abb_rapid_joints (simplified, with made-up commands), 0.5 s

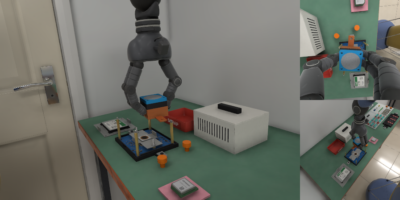R joints 131 18 -109 122 -64 30 17, 565 39 127, 0 0 -100, -100 4 0, 49, tips 0 -36 176, 15 36 178, -15 36 178. Torso joints 513. Camera 363 -451 277, 35 90 -25, 92 -38 -8
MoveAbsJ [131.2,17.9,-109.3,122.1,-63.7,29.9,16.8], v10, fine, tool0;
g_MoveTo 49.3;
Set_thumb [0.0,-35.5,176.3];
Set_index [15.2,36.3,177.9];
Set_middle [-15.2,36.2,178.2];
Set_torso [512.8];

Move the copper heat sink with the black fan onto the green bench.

MoveAbsJ [130.6,27.4,-114.7,121.1,-67.7,27.8,29.0], v300, fine, tool0;
g_MoveTo 34.3;
Set_thumb [0.0,-1.1,163.4];
Set_index [15.2,9.5,169.8];
Set_middle [-15.2,8.3,170.2];
